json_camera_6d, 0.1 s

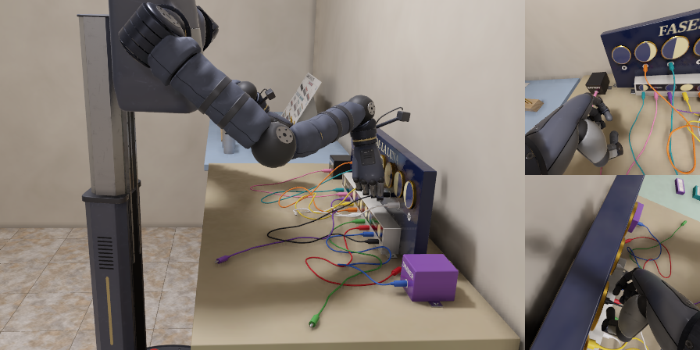R 299 44 1361, 25 67 70, -5 73 -68, 12, tips 17 28 106, 17 67 108, 6 43 74, -10 40 66, -22 39 59. L 74 -79 1685, 17 98 2, -81 15 -57, 10, tips 17 -29 106, 18 -65 108, 6 -44 74, -10 -40 66, -22 -39 59. Base. Camera 558, 2 -96 -30
{"right": {"position": [0.299, 0.044, 1.361], "rotation": [0.966, -0.140, -0.216, -0.047, 0.729, -0.683], "gripper": 0.012, "thumb": [0.017, 0.028, 0.106], "index": [0.017, 0.067, 0.108], "middle": [0.006, 0.043, 0.074], "ring": [-0.010, 0.040, 0.066], "little": [-0.022, 0.039, 0.059]}, "left": {"position": [0.074, -0.079, 1.685], "rotation": [0.560, -0.084, -0.824, -0.810, 0.152, -0.566], "gripper": 0.010, "thumb": [0.017, -0.029, 0.106], "index": [0.018, -0.065, 0.108], "middle": [0.006, -0.044, 0.074], "ring": [-0.010, -0.040, 0.066], "little": [-0.022, -0.039, 0.059]}, "base": [0.000, 0.000, 0.000]}

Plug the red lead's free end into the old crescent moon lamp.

{"right": {"position": [0.261, 0.035, 1.350], "rotation": [0.969, -0.151, -0.196, -0.031, 0.713, -0.701], "gripper": 0.012, "thumb": [0.017, 0.028, 0.106], "index": [0.017, 0.067, 0.108], "middle": [0.006, 0.043, 0.074], "ring": [-0.010, 0.040, 0.066], "little": [-0.021, 0.039, 0.059]}, "left": {"position": [0.074, -0.079, 1.684], "rotation": [0.560, -0.084, -0.824, -0.810, 0.152, -0.566], "gripper": 0.010, "thumb": [0.017, -0.030, 0.106], "index": [0.018, -0.065, 0.108], "middle": [0.006, -0.044, 0.074], "ring": [-0.010, -0.041, 0.066], "little": [-0.021, -0.039, 0.059]}, "base": [0.000, 0.000, 0.000]}
